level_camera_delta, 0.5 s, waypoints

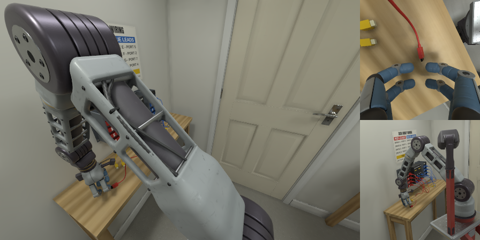R -348 565 348, 8 99 6, 53 0 -85, 20, tips 18 -18 131, 18 18 130, -18 18 130, -18 -18 131. Base. Camera 1414, 0 51 86, 100 0 0

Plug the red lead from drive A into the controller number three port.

R538506511516495513486t500507498i500491497m500491497r500509496
